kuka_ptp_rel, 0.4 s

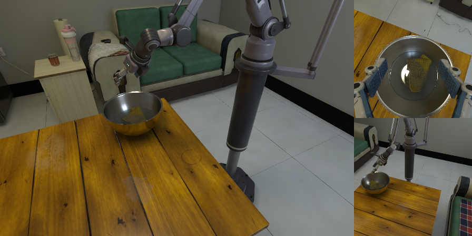R joints 46 38 144 -39 75 -108, 262 -471 874, -25 -61 -75, -92 38 -1, 88. Camera 888 -43 1227, -76 -27 -60, -33 94 -1

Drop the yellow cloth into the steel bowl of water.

PTP_REL {A1 -0.12, A2 -0.12, A3 -0.36, A4 -0.20, A5 0.37, A6 -0.08}
GRIP(91.0)
